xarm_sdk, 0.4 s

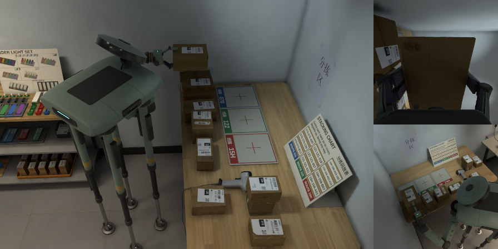R 630 68 348, 64 -77 -2, 2 -2 100, 108. Base. Camera -733 -1051 1438, 57 44 -69, 60 -80 -1
arm.set_servo_cartesian([629.7, 68.4, 348.3, 91.3, 0.2, 39.6])
arm.set_gripper_position(764)
base.move(0.0, 0.0, 0.0)

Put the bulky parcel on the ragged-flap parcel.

arm.set_servo_cartesian([629.5, 67.8, 380.6, 89.9, 0.1, 39.8])
arm.set_gripper_position(718)
base.move(-0.1, -0.1, 0.0)
